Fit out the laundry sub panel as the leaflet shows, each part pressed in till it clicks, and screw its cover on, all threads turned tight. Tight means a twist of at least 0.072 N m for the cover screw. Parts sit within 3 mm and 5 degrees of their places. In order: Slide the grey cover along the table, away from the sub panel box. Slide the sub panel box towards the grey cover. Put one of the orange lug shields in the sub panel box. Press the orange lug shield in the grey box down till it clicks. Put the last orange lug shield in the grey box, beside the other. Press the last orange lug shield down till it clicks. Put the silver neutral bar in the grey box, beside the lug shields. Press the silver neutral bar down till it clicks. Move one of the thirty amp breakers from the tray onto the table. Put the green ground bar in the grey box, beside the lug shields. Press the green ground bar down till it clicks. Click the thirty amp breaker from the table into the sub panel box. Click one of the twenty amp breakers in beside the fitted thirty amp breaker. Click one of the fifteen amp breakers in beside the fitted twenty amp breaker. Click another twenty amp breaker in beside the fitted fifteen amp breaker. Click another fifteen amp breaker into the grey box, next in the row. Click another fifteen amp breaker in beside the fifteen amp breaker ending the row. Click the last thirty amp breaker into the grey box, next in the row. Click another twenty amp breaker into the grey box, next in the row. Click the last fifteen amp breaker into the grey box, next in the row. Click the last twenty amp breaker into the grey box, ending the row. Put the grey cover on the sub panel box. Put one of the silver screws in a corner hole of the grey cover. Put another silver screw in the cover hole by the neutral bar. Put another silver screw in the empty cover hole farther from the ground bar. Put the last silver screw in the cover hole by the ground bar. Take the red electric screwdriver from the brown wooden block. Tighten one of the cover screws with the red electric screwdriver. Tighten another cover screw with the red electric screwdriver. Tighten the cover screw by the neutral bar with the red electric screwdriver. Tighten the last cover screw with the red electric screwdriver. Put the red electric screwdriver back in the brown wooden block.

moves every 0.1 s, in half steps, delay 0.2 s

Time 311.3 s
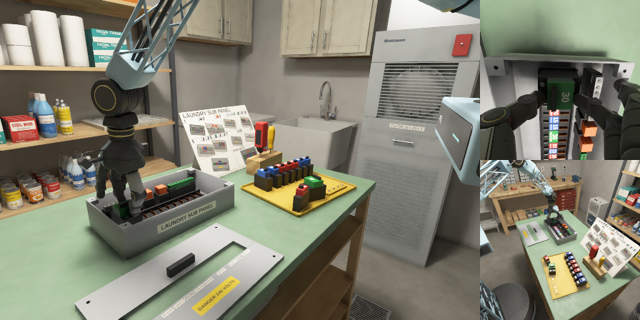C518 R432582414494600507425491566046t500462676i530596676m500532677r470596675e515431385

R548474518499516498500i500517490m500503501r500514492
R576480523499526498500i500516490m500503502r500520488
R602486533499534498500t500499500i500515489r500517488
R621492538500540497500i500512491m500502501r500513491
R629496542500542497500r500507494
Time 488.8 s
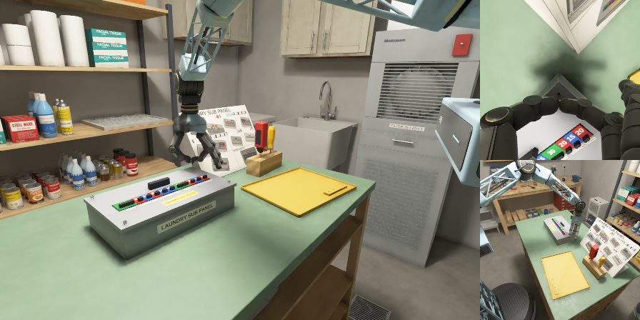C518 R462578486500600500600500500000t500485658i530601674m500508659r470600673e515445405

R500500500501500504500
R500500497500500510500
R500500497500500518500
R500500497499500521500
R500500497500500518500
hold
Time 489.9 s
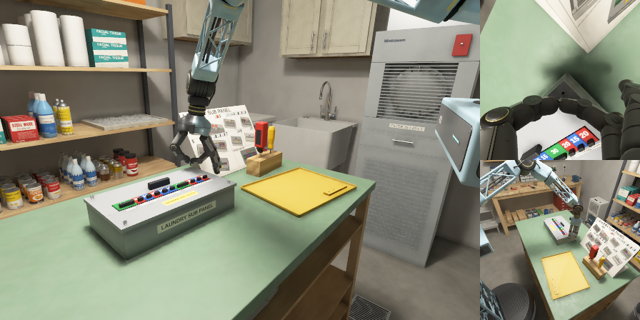C518 R462578485484599500599516501000t500485658i530601674m500508659r470600673e520437409

R501504502
R500510503
R500512503
R498510501
R501508502
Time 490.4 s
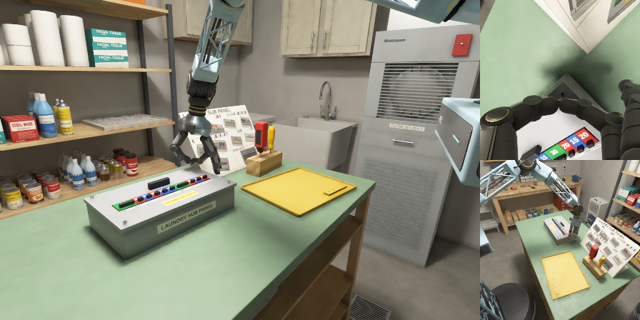C518 R462579486484599500599516501000t500485658i530601674m500508659r470600673e519438410

R502508499
R502508499
hold
R501502502
hold
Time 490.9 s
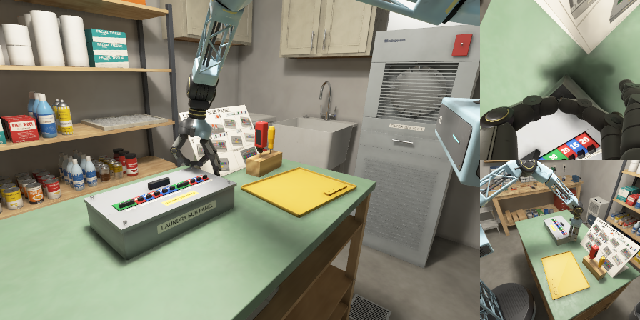C518 R462581486484599500599516501000t500485658i530601674m500508659r470600673e519439410

R503502500t500504498
hold
R504502499m500498500
R506502501
R506504501
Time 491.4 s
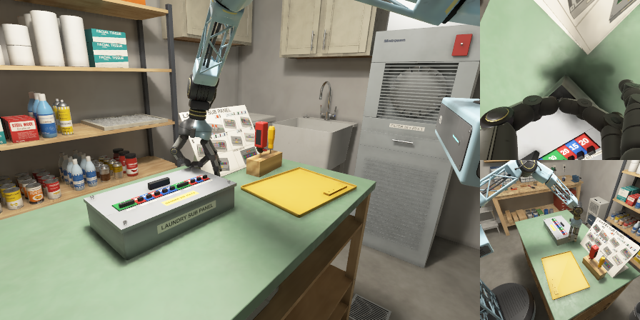C518 R462582486484599500599516501000t500486658i530601674m500508659r470600673e519439410

R503506500
hold
hold
hold
R503502500
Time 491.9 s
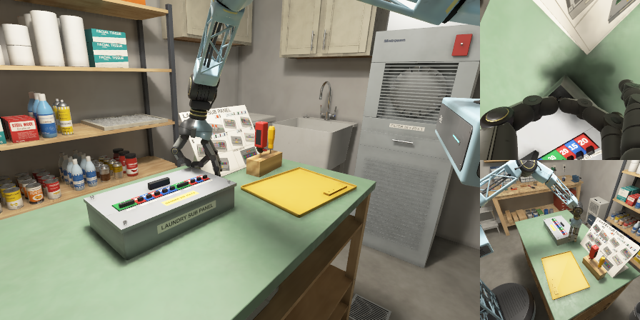C518 R462582486484599500599516500000t500486658i530601674m500509660r470600673e519439410

R502498499
R502494499
R502488499
R501482502
R500480500
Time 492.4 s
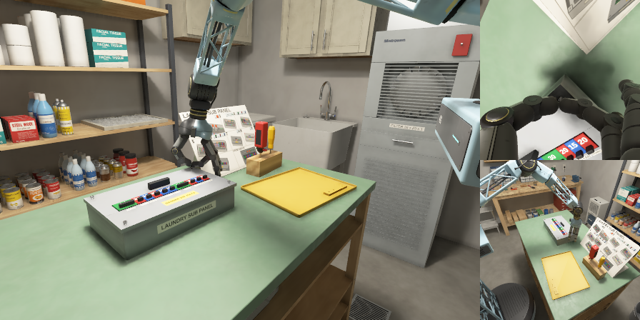C518 R462581486484599500599516500000t500486658i530601674m500509660r470600673e520438410

hold
hold
hold
hold
hold
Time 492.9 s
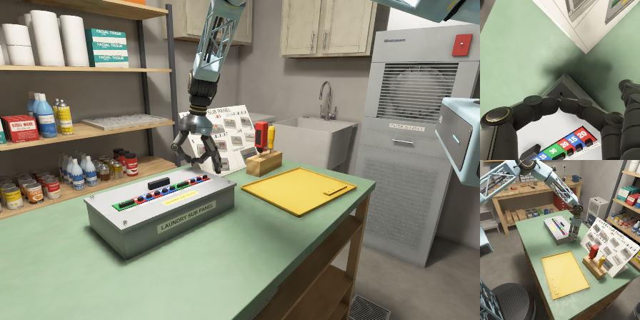C518 R462578486484599500599516501000t500486658i530601674m500509660r470600673e520436409

R499500498
R495500497
hold
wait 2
R500506500
R498510501e493512498
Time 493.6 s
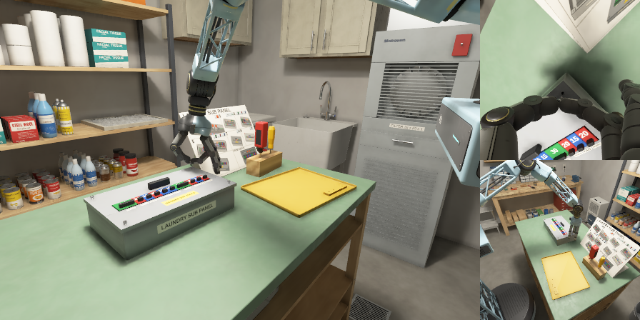C518 R462578485484599500599516501000t500486658i530601674m500509660r470600673e520437409

R498512501
R498510501
R500510500
R500508500
R500506500
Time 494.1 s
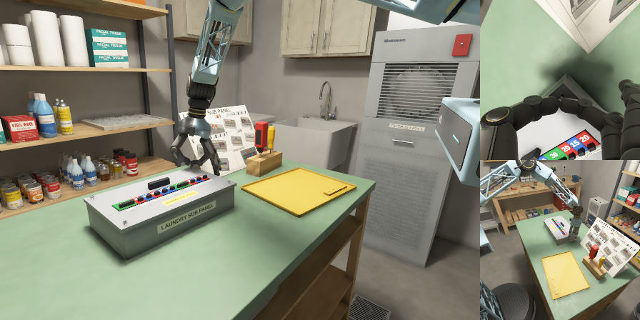C518 R462581485484599500599516500000t500486658i530601674m500509660r470600673e519439409

R500504500
hold
R503502500
R503502500
hold
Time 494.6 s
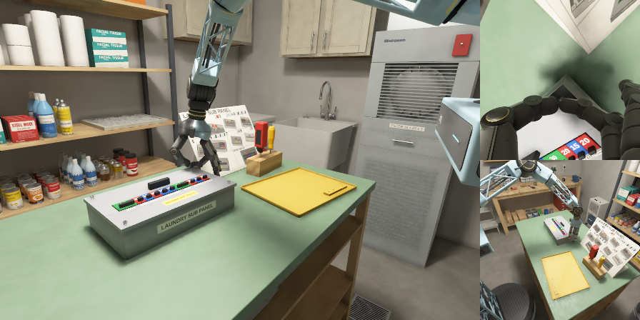C518 R462582486484599500599516501000t500486658i530601674m500509660r470600673e519439409

R503502500
R504502502
R504504502
Rm500494496
R502502499
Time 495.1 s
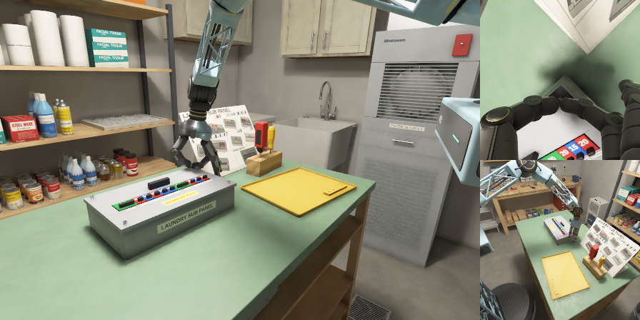C518 R462582486484599500599516501001t500486658i530601674m500510661r470600673e519440410

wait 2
R500500500t500503499m500496498
Rt500501499m500498499
Rt500499500m500501500
hold
Rt500499500m500502500
Rt500498500m500502500
Rt500496500m500504500
Rt500495500i500511494m500506500r500511494
Rt500497500i500516490r500515491
Ri500518487r500516490
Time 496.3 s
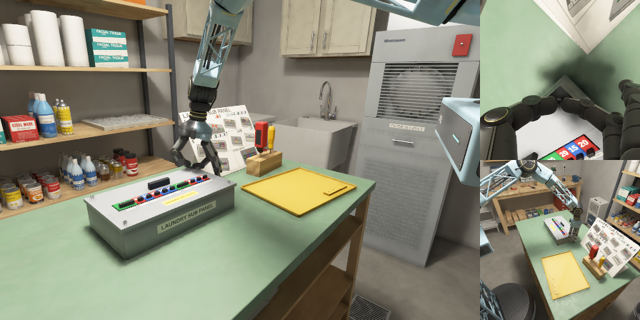C518 R462583486484599500599516500007t500483658i530601674m500513661r470600673e519440410

Ri500512491r500514489
Ri500509492r500510492
Rr500507494
R500492500i500505496m500500499r500504497
R500484500i500505496
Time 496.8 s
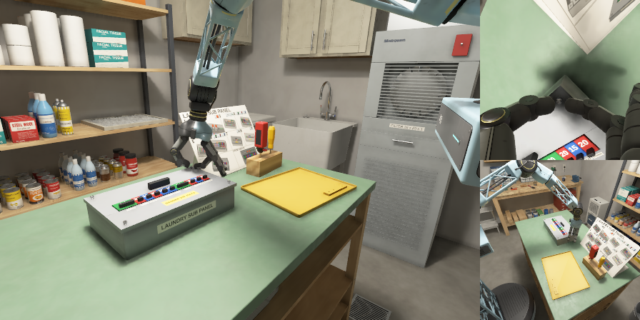C518 R462583486484599500599516501013t500480658i530619662m500517661r470622659e519440410

R500482500i500505496r500501499
R502488499
hold
hold
hold
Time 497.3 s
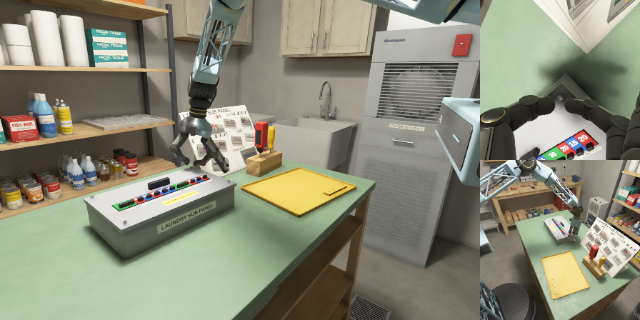C518 R462580486484599500599516501013t500480658i530624657m500517660r470624657e519438409

R500490500500500497500
R500480500501500492500
R497472500500500484500
R497474500501500479500
R497482500500500482500
R497488500500500484500
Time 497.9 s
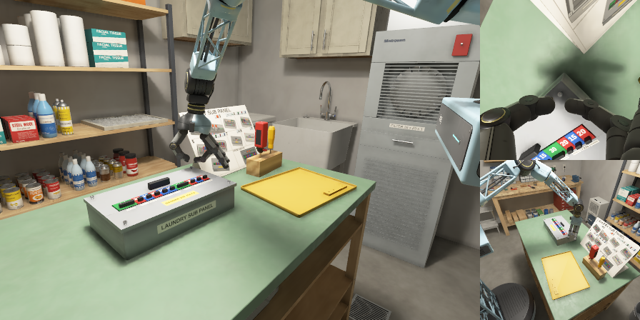C518 R462576485491600500600509501013t500480658i530624657m500517660r470624657e517440405

hold
R501498502
hold
hold
hold
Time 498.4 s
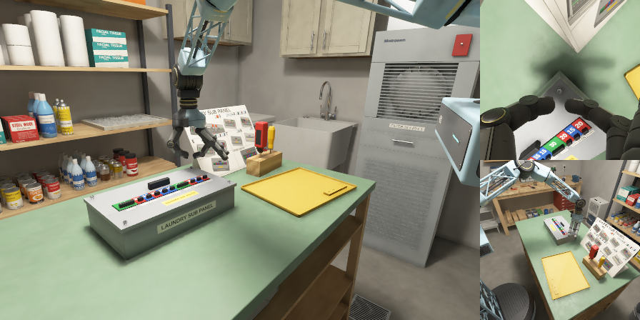C518 R462573486500600500600500500013t500480658i530624657m500517660r470624657e515442403

Rt500497503i500499501m500503503r500499501
Rt500482514i500491507m500518513r500491507
Rt500459521i500479515m500545521r500479515
Rt500441517i500474517m500560516r500471518
Rt500445507i500474514m500555505r500474515
Rt500460498m500533498
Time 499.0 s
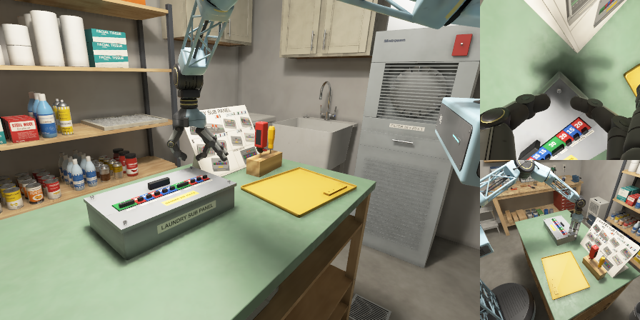C518 R462573486500600500600500500063t500458675i530612667m500545678r470612666e515442403

Rt500478496i500491504m500516497
Rt500490497
hold
R505494503t500503499i500495500m500496500r500496500
R513484510500502500500t500506499i500492500m500492500r500493500
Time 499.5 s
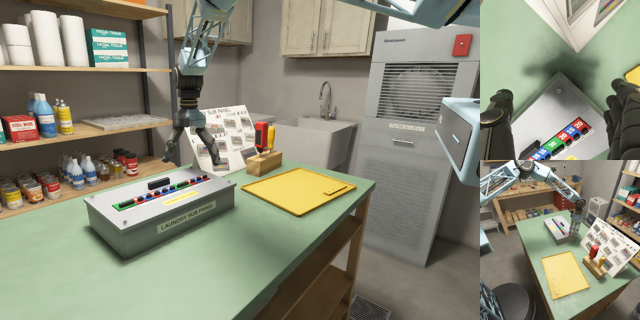C518 R462573486500600500600500500152t500408677i530591678m500591678r470591678e515442403

R530472524500508500500t500509499i500490500m500490500r500490500
R551462541500514500500t500510500i500490500m500490500r500490500
R571456559500520500500t500509500i500490500m500490500r500489500
R588450570500524500500t500508500i500489500m500489500r500489500
R596446577500528500500t500507500i500489500m500490500r500489500
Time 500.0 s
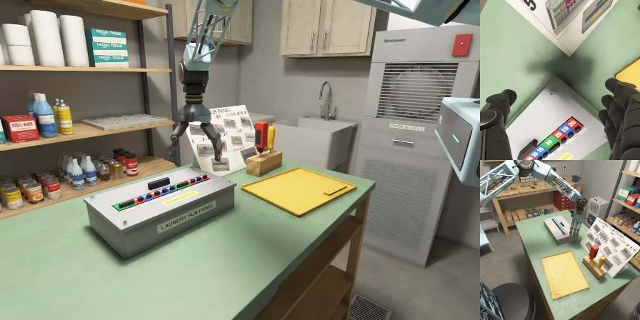C518 R470567492500600500600500494136t500418676i530578678m500578679r470579679e519436406

R600444579499528498500t500506500i500489500m500489500r500489500
R599446577499528498500t500507500i500489500m500489500r500489500e532474539
R598448580499528498500t500507500i500489500m500489500r500489500e532478539
R597448578500528500500t500508499i500489500m500489500r500489500e533480540
R600446579500528500500t500509499i500488500m500489500r500489500
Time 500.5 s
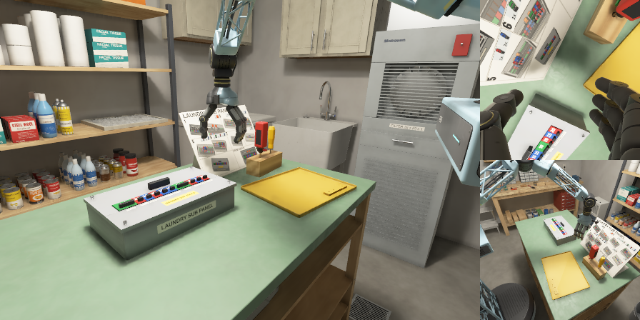C518 R494554511500600500595500470110t500428677i530562678m500562678r470562678e527428416

R599448577500528500500t500509499i500488500m500489500r500489500
R596448577499526498500t500510500i500488500m500489500r500488500
R585454570499524498500t500511500i500489500m500488500r500488500
R572464557502520499500t500511500i500495500m500495500r500495500
R550478539502514499500t500510500i500495500m500495500r500495500
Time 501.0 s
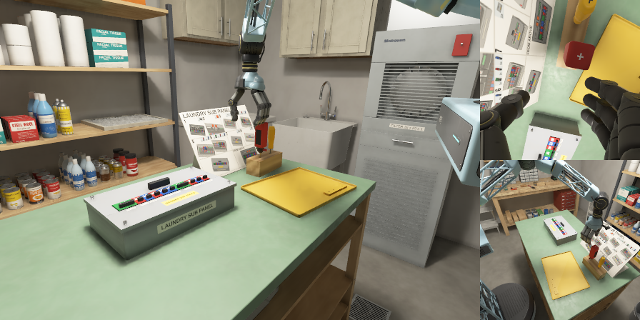C518 R519541530500600499585500448083t500440676i530545678m500546678r470546678e537424427

R532490523500508500500t500510500m500497500
R516498513500506500500t500511500
Rt500502500i500498500r500498500
R500500500t500504499i500497499m500496499r500496499
Rt500502500i500500499m500499500r500499500
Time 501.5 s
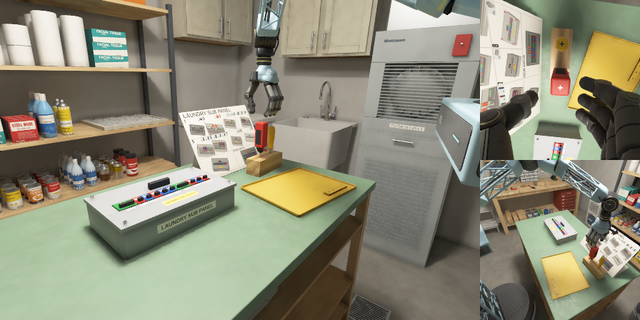C518 R528537538500600500580500440061t500455676i530539678m500540679r470539678e540423432

Rt500501500
R500502500t500504500i500499500m500499500r500499500
R499512498t500502500i500501501m500501500r500501500
R499526498t500503499i500499500m500499499r500499499
R502546499t500502500i500501500m500501500r500501500
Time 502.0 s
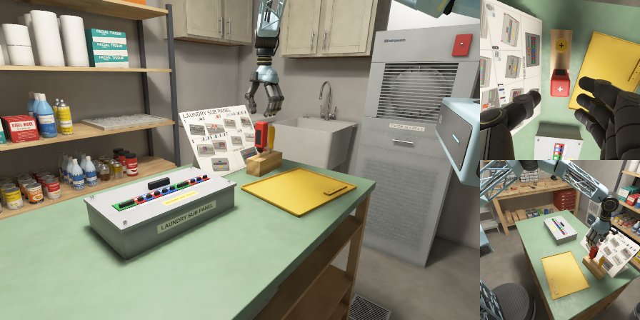C518 R528538538500600500580500440057t500458676i530537678m500538678r470537678e540424432

R502562499
R502576499e483542514
R500582500
R500574500
R502558499
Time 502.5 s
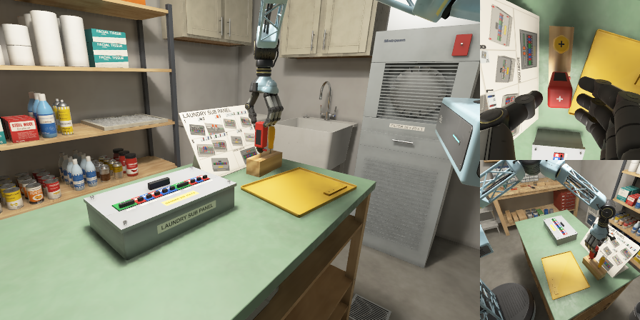C518 R528552538500600500580500440056t500459676i530538678m500538678r470538678e537432435

R502536499
R500520500
R499508498
R502504499
hold
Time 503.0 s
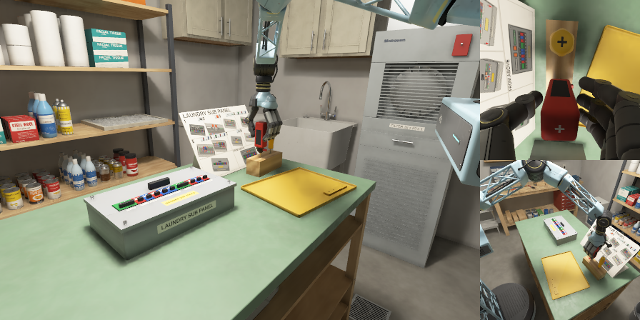C518 R528563538500600500580500440055t500459676i530538678m500538678r470538678e536437437

R500500500t500502500i500499500m500498500r500498500
Rt500505500i500495500m500495500r500495500
hold
Rt500505500m500495500r500495500
Rt500505500i500496500m500495500r500495500
